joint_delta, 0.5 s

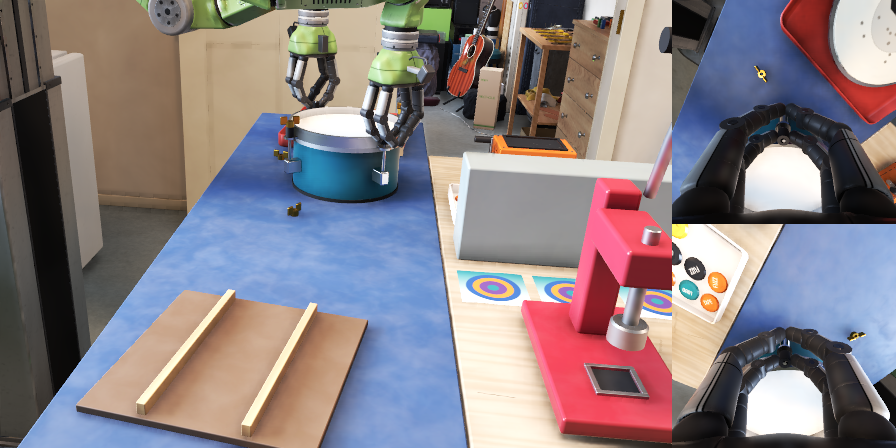R joints -8 30 43 20 142 115 -66, 641 -120 133, 0 0 -100, -81 -58 0, 0, tips 18 -4 146, 18 9 146, -18 14 147, -18 -12 146. L joints -13 -9 49 75 115 153 -16, 474 110 133, 0 0 -100, 81 59 0, 0, tips 18 8 146, 18 -5 146, -18 -14 146, -18 13 146. Torso joints 836. Base. Camera 625 -1258 459, -6 92 -40, 100 8 4

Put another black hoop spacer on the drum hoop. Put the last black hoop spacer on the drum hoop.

R500501490503506489506501t500503499i500497499m500495498r500505498 L500506481508513485513500t500497498i500504498m500505498r500494498 B500500500
